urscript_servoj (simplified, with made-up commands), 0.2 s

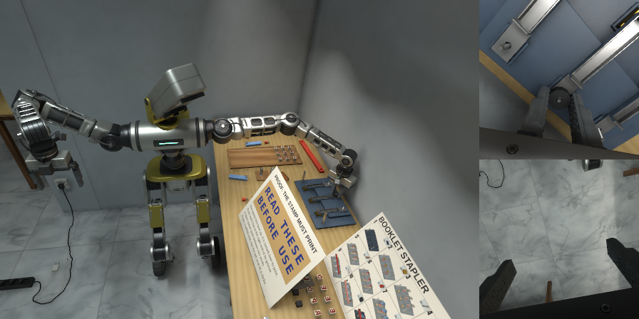R joints 3 124 20 112 130 -96 29, 317 -341 324, 0 0 -100, 0 100 0, 110. L joints 55 97 -78 53 107 -75 78, 222 733 54, 0 0 -100, -83 -56 0, 25. Torso joints 365. Base. Camera 1097 106 1009, -77 14 -63, 16 99 4
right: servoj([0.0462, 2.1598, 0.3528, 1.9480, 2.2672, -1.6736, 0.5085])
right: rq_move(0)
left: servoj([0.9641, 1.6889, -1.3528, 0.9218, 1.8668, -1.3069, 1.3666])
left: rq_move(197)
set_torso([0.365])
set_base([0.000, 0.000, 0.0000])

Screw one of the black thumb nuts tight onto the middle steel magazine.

right: servoj([0.0444, 2.1628, 0.3552, 1.9471, 2.2693, -1.6732, 0.5092])
left: servoj([0.9599, 1.6858, -1.3588, 0.9183, 1.8747, -1.2996, 0.9884])
left: rq_move(212)
set_base([0.000, 0.000, 0.0003])
